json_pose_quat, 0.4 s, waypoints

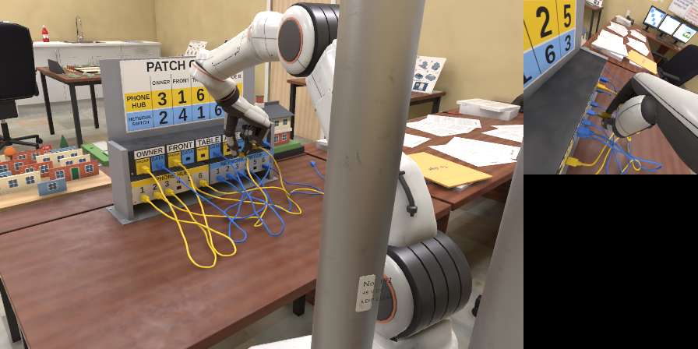R 788 51 155, 23 7 -97, 32 -95 0, 1, tips 22 51 176, 23 82 178, 9 65 88, -14 62 79, -31 60 72. Base. Camera -305 305 508, 90 -26 -36, -27 -96 2
{"arm": {"position": [0.788, 0.051, 0.155], "rotation": [0.018, -0.980, -0.159, -0.118], "gripper": 0.001, "thumb": [0.022, 0.051, 0.176], "index": [0.023, 0.082, 0.178], "middle": [0.009, 0.065, 0.088], "ring": [-0.014, 0.062, 0.079], "little": [-0.031, 0.060, 0.072]}, "base": [0.000, 0.000, 0.000]}

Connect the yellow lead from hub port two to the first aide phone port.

{"arm": {"position": [0.807, 0.060, 0.153], "rotation": [0.018, -0.980, -0.158, -0.122], "gripper": 0.000, "thumb": [0.024, 0.066, 0.172], "index": [0.025, 0.068, 0.173], "middle": [0.010, 0.065, 0.087], "little": [-0.031, 0.060, 0.071]}}
